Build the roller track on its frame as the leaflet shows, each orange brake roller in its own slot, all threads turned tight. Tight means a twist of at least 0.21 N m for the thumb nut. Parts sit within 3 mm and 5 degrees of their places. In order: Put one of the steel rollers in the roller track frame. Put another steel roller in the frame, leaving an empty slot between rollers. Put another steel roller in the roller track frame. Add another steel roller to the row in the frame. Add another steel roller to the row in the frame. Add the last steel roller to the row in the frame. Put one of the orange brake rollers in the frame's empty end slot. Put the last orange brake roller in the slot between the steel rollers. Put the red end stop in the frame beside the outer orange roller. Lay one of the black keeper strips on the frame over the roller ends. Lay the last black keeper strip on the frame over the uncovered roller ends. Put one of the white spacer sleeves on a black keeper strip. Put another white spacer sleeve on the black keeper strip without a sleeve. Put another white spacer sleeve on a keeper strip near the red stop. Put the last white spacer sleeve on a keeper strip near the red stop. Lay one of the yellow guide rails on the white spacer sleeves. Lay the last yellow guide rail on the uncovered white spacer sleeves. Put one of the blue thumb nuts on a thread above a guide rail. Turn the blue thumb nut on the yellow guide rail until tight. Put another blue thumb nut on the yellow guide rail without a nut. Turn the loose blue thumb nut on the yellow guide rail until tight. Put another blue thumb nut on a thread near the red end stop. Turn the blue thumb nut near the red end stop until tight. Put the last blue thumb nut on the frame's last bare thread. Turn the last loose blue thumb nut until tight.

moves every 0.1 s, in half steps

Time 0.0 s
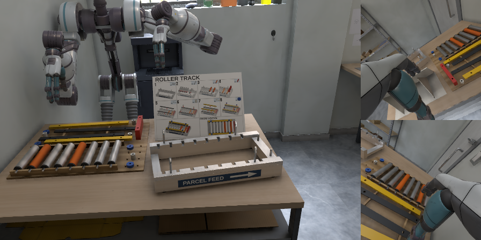C525 R360607576499600500502500400119t521486652i530630654m506630655e331642665 L474587620499600501497499600119t521514652i530370654m506370654e547586717

hold
R504498491e490492490 L512494505
R509492475e473480476 L527484512
R518484454e455462456 L549472523e510490543
R528480434e441442439 L570462532e506506552
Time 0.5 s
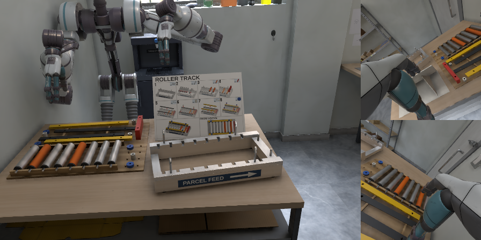C525 R363606570499600500503500400119t521486652i530630654m506630654e326638659 L482583624499600500497500600119t521514652i530370654m506370654e549584722

R534478420e436428430 L585456538e501518552
R500502500 L472512490e499496482
hold
R499504494502500499500
hold
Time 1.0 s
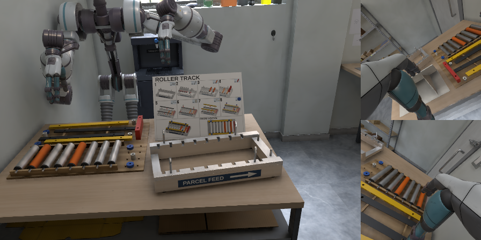C525 R363606570500600500502500400119t521486652i530630654m506630654e326637659 L480583623500600501497499600119t521514652i530370654m506370654e549584723

hold
B500501500
B500505500
B500511500
R504502498 B500518500
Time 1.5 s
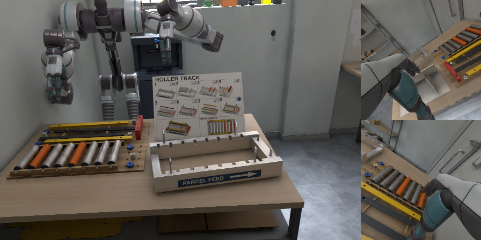C525 R365606570500600500502500400119t521486652i530630654m506630654e328637659 L483583623500600501497499600119t521514652i530370654m506370654e551584723

B500523500
B500528500
B500532500
B500534500
B500535500
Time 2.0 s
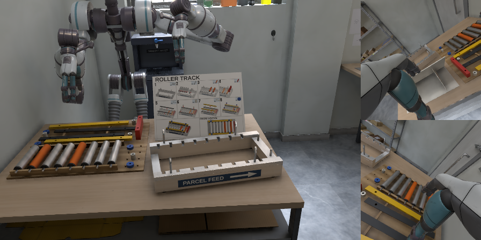C525 R382606571500600500502500400119t521486652i530630654m506630654e343637659 L499583624499600501497499600119t521514652i530370654m506370654e566584724

B500536500
B500535499
B500532499
B500528500
B500523500
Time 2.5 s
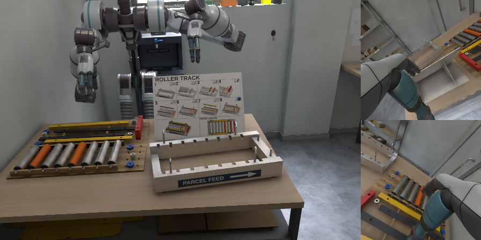C525 R399606571499600500502500400119t521486652i530630654m506630654e361637660 L517583624499600501497499600119t521514652i530370654m506370654e583584724

B500518500
B500512500
hold
hold
hold
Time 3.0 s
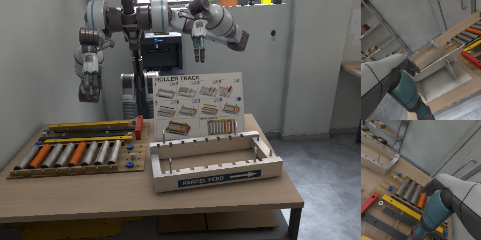C525 R403606571499600500502500400119t521486652i530630654m506630654e366637660 L521583624499600501497499600119t521514652i530370654m506370654e589584724

hold
L502500499
hold
hold
hold
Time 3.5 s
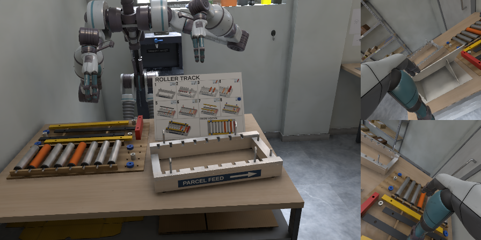C525 R403606571500600500502500400119t521486652i530630654m506630654e366637660 L521583624499600501497499600119t521514652i530370654m506370654e589584724

hold
hold
R498500501
R497500499 B500502500
R493500499 B500503500
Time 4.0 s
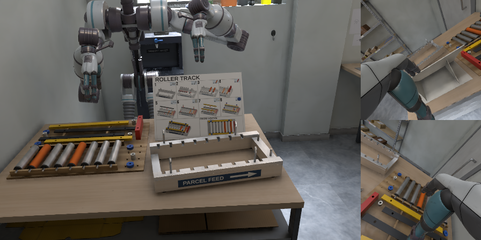C525 R403606571500600500502500400119t521486652i530630654m506630654e366637660 L521583624499600501497499600119t521514652i530370654m506370654e589584724

R493500499 B500504500
R491500500 B500505500
R488500500 B500507500
R486500499 B500508500
R484500500 B500508501
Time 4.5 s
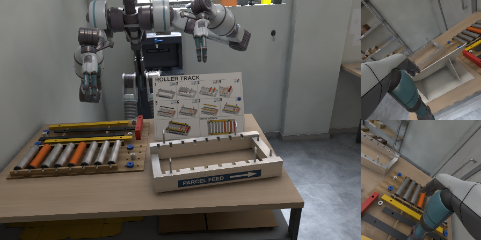C525 R403606571500600500502500400119t521486652i530630654m506630654e367637661 L524583624499600501497499600119t521514652i530370654m506370654e592584724

R481500499 B500509501
R479500500 B500510500
R478500498 B500511500
R477500499 B500511500
R474500498 B500512500
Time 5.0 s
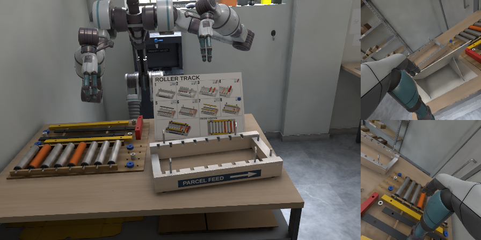C525 R403606571500600500503500400119t521486652i530630654m506630654e370638661 L530583624499600501497499600119t521514652i530370654m506370654e597584725

R472500499 B500513500
R472500499 B500514500
R472500499 B500515501
R470500499 B500516501
R468500499 B500516500
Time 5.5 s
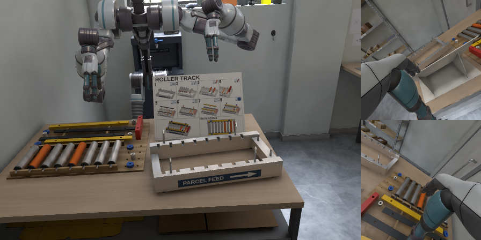C525 R403606571500600500503500400119t521486652i530630654m506630654e373638662 L538583625499600501497499600119t521514652i530370654m506370654e605584725

R468500499 B500516500
R465500499 B500516500
R464500497 B500517501
R465500499 B500517500
R465500499 B500518500
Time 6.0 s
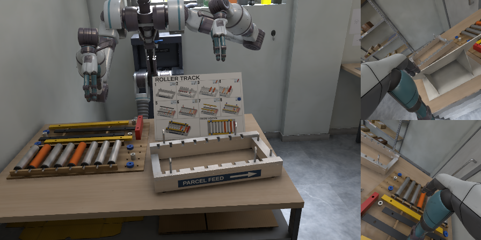C525 R403606571500600500503500400119t521486652i530630654m506630654e377638663 L547583625499600501497499600119t521514652i530370654m506370654e614584725

R463500500 B499518500
R463500500 B499518501
R465500499500502500500 B500517501
R464500497 B500517500
R464502497 B500517500
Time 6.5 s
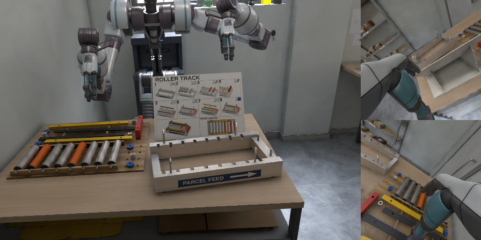C525 R403606571500600500502500400119t521486652i530630654m506630654e381638665 L556583626499600500497499600119t521514652i530370654m506370654e623584726

R465500499 B500518500
R465498499 B500517501
R468500499 B500517501
R468500499 B500516501
R467500498 B500516500
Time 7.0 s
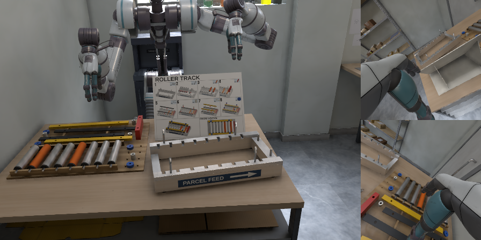C525 R403605571499600500502500400119t521486652i530630654m506630654e385637666 L566583627499600500496499600119t521514652i530370654m506370654e632584727

R467500498 B500515500
R470502499 B500515500
R472500499 B500514500
R473500501 B500513500
R475500500 B500512500
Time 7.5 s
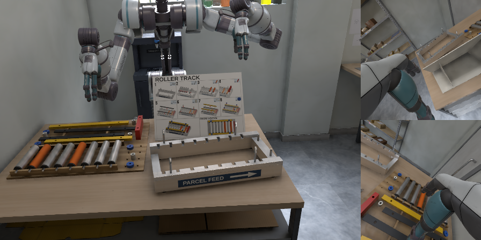C525 R403606571499600500502500400119t521486652i530630654m506630654e389637668 L573583627499600501496499600119t521514652i530370654m506370654e640584727

R474502498 B500512501
R477500499 B500511501
R479500500 B500510500
R483500498 B500509500
R483500498 B500508500
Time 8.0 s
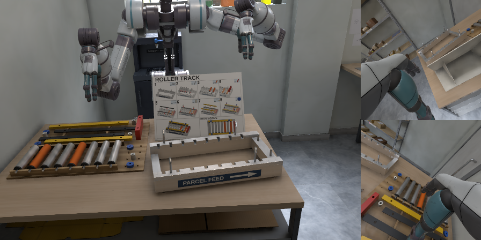C525 R403606571499600500503500400119t521486652i530630654m506630654e392636669 L579583627499600501496499600119t521514652i530370654m506370654e646584728

R486500499 B500507500
R487500501 B500506500
R488502500 B500505500
R491500500 B500504500
R494500501 B500503500
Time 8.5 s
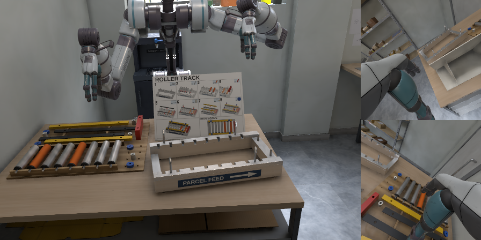C525 R403606571499600500503500400119t521486652i530630654m506630654e393636669 L582583627499600501496499600119t521514652i530370654m506370654e649584728

R496500500
hold
R496500500 B500501500
R494500501
R496500502 B501502500
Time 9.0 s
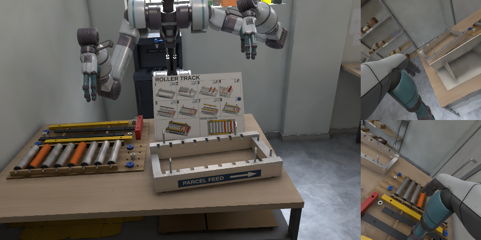C525 R403606571499600500503500400119t521486652i530630654m506630654e393636669 L582583627499600501496499600119t521514652i530370654m506370654e649584728

R497500504 B502502500
R495500503 B502503500
R492500502 B502504500
R491500505 B503504500
R490500508 B504504500
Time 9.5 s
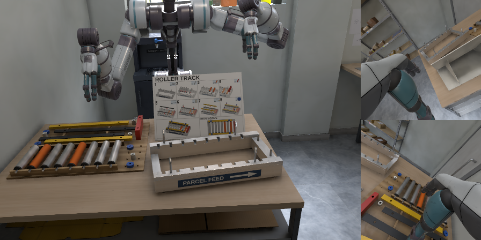C525 R403606571499600500503500400119t521486652i530630654m506630654e394636669 L584583626499600500496499600119t521514652i530370654m506370654e651584727

R490500508 B504505500
R488500507 B504506500
R486500508 B504507500
R485500510 B505507500
R486500512 B506508500
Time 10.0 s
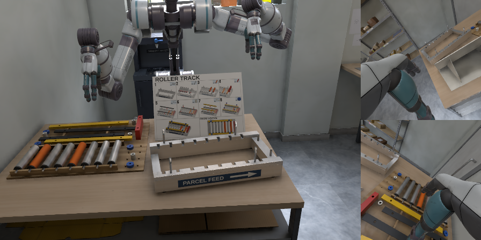C525 R403606572499600500503500400119t521486652i530630654m506630654e395637669 L587583624499600500496500600119t521514652i530370654m506370654e654584724

R483500511 B506508500
R481502511 B506509500
R479500512 B507509500
R480500513 B507510500
R480500513 B507510500
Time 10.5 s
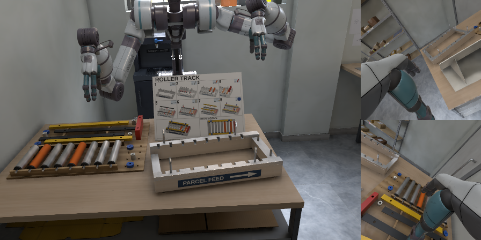C525 R403606572499600500503500400119t521486652i530630654m506630654e397637668 L592583620499600500496499600119t521514652i530370654m506370654e659584721

R478500514 B507511500
R476498515 B508511500
R476500515 B508512500
R476502515 B509512500
R475500516 B509512500
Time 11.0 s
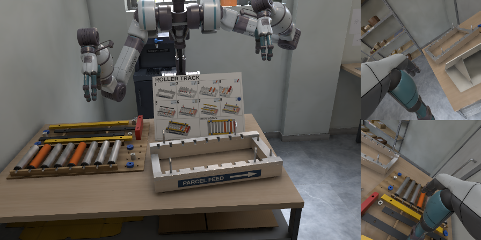C525 R403606572499600500503500400119t521486652i530630654m506630654e400638667 L599583616499600500496499600119t521514652i530370654m506370654e665584717

R475500516e494504510 B509512500
R473500517 B509513500
R473500517 B510513500
R473500517 B510514500
R471502518 B510514500
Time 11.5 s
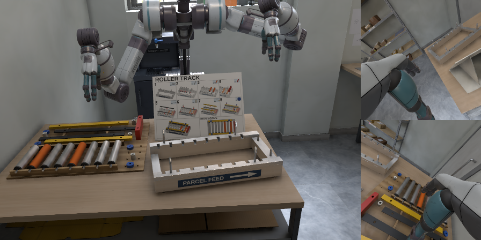C525 R403606571499600500503500400119t521486652i530630654m506630654e404639666 L606583611499600501496499600119t521514652i530370654m506370654e672584712

R469500519 B510514500
R469498519 B510514500
R472500520499500498500 B510514500
R472502520 B510514500
R469500519 B510515500
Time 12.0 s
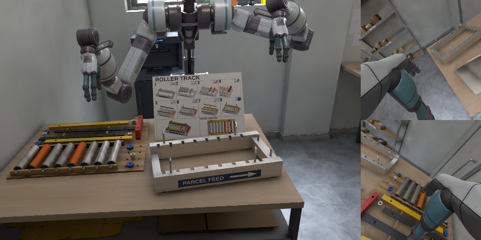C525 R403606572500600500503500400119t521486652i530630654m506630654e409639665 L614583606499600501496499600119t521514652i530370654m506370654e680584707

R469500519 B510515500
R469500519 B510515500
R469500519 B511514500
R469500519 B511514500
R469502519 B511514500
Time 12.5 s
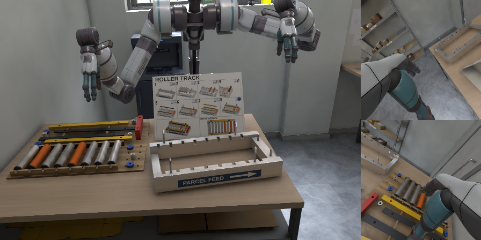C525 R403606572500600500503500400119t521486652i530630654m506630654e413639664 L622583601499600500496499600119t521514652i530370654m506370654e688584702

R469500519 B510515499
R470500521 B510515499
R470498521e491500509 B510514500
R472500520 B510514501
R470500516 B510514500
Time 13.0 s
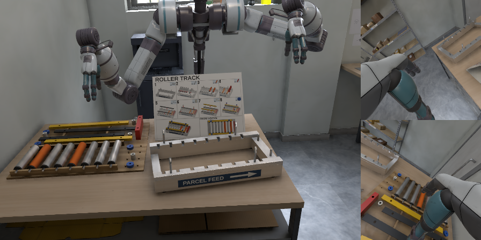C525 R403606572500600500503500400119t521486652i530630654m506630654e418640662 L629583596499600500496499600119t521514652i530370654m506370654e696584697

R470502516 B510514500
R473500517 B510513500
R474500519 B509513500
R474500519 B509513500
R473500517 B509513500
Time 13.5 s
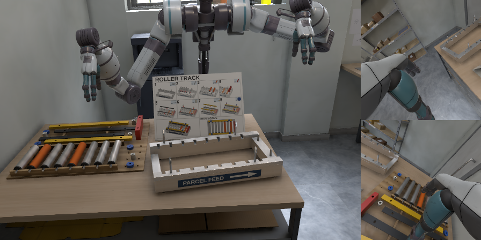C525 R403606572500600500503500400119t521486652i530630654m506630654e422639661 L637583591499600500496499600119t521514652i530370654m506370654e703584692

R475500516 B509512500
R476500515 B508512500
R476500515 B508511500
R476500515 B508511500
R476500515 B508511500
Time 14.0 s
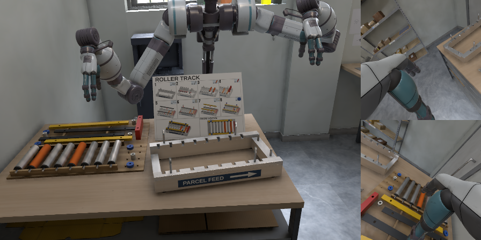C525 R403606572500600500503500400119t521486652i530630654m506630654e426639660 L643583587499600500496499600119t521514652i530370654m506370654e710584688

R480500513 B507510500
R482498512 B507509500
R482500512 B506509500
R481502511 B506509500
R483502511e499500503 B506508500
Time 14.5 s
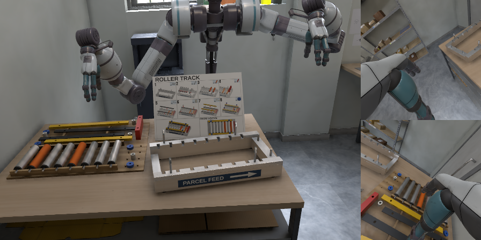C525 R403606572500600500503500400119t521486652i530630654m506630654e429639659 L648583584499600501496499600119t521514652i530370654m506370654e715584684

R485500510 B506508500
R486500508 B505507500
R486500508 B504506499
R487500509 B504506500
R487500509 B504505500
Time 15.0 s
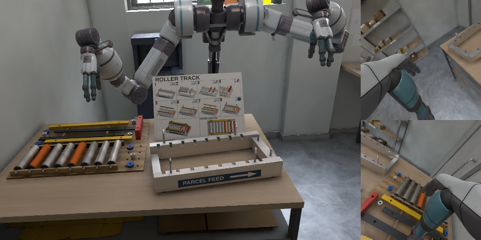C525 R403606572500600500503500400119t521486652i530630654m506630654e432638658 L651583581499600501496499600119t521514652i530370654m506370654e718584682

R492500507 B503504500
R493500504 B503504500
R493500504 B502504500
R493498504 B502503500
R496500505
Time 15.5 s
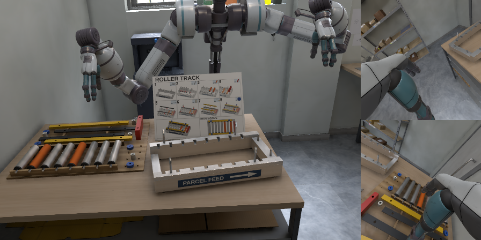C525 R403605572500600500502500400119t521486652i530630654m506630654e433638657 L653583580499600501496499600119t521514652i530370654m506370654e721584681

B501501500
hold
hold
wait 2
Ri499500500m500492500
Ri496500500m500460493
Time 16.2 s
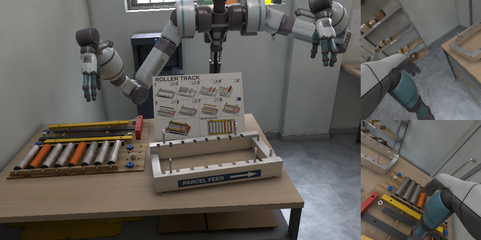C525 R403606572500600500502500400119t521486652i530630654m506628654e433638657 L653583580499600501496499600119t521514652i530370654m506370654e721584680

Ri493500499m501433467
Ri493500499m502440446
Ri497500500m499467453
Ri497502499m501490473
Ri499500500m501498489
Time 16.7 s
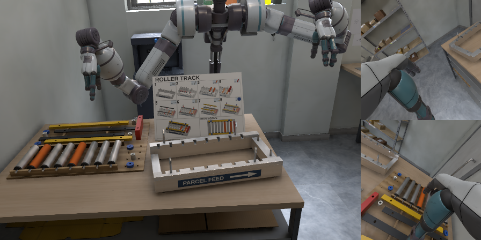C525 R403606572500600500502500400085t521486652i523629653m508554598e433638657 L653583580499600501496499600119t521514652i530370654m506370654e721584680

Ri499500500m501500495
Ri499500500
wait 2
R501498497
R503496494
R507492487
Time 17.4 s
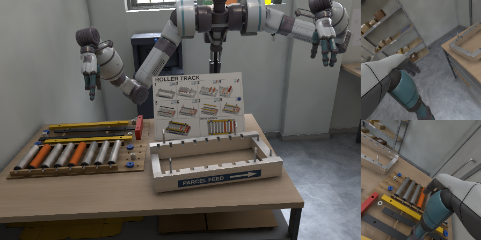C525 R403605572500600500502500400085t521486652i522629653m509554593e433638657 L653583580499600501496499600119t521514652i530370654m506370654e721584680

R512488480500498500500e490488490
R514484472e486482487
R517480468e486480483
R522476461501498502500e483476477
R526472456e481472474
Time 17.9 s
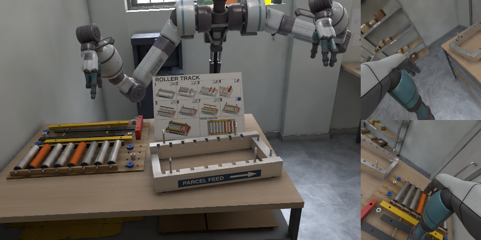C525 R407601564499600501504501400085t521486652i522629653m509554593e429633653 L653583580499600501496499600119t521514652i530370654m506370654e721584680

R527470453501498502500e478466473
R529468450501500502500e477462471
R531468449503500501500e475458471
R531466449504500503500e474454469
R531466449504502503500e472452470
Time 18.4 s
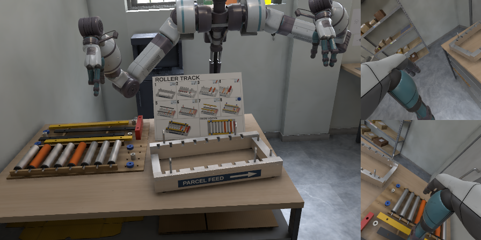C525 R415592551497600504504505400085t521486652i522629653m509554593e423622645 L653583580499600501496499600119t521514652i530370654m506370654e721584680

R531468449502504504500e471448472
R529470450503506505500e469444476
R524472452505508504500e467438477
R520476457505510504500e466436480
R513480461506512506500e466434484
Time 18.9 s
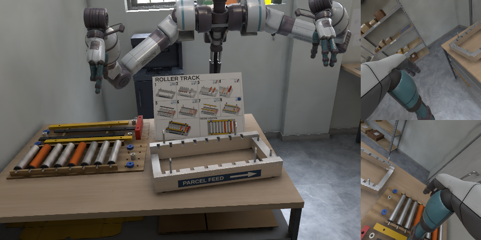C525 R421585538492599510498510401085t521486652i522629653m509554593e414606638 L653583580499600501496499600119t521514652i530370654m506370654e721584680

R505482463506514506500e466430489
R496488468506516506500e465428494
R486494474507520508500e466430500
R479500478507522508500e466432505
R473504480506524506500e468432508
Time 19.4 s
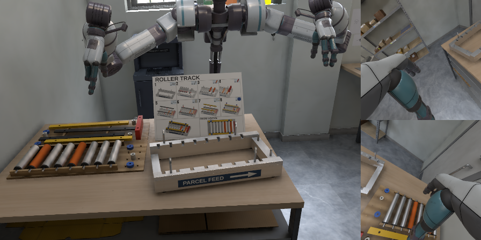C525 R419582530488597519481517403085t521486652i522629653m509554593e405587635 L653583580499600501496499600119t521514652i530370654m506370654e721584680

R472512481503526505500e470438512
R472514481497530504500e473442513
R469518485497530504500e475446516
R462520489497530504500e477446517
R452522492495532503500e478448521
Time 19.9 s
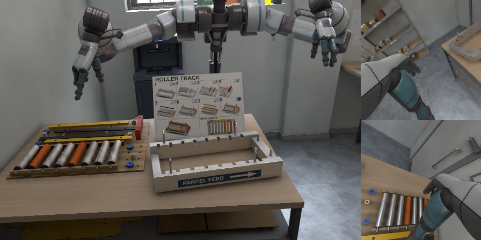C525 R411586526489596524455517412085t521486652i522629653m509554593e399571638 L653583580499600501496499600119t521514652i530370654m506370654e721584680

R449526494493534504500e479452523
R448528497492532502500e480456522
R449528498491532500500e481460524
R446528502489532501500e483462523
R446530505489532501500e485470527
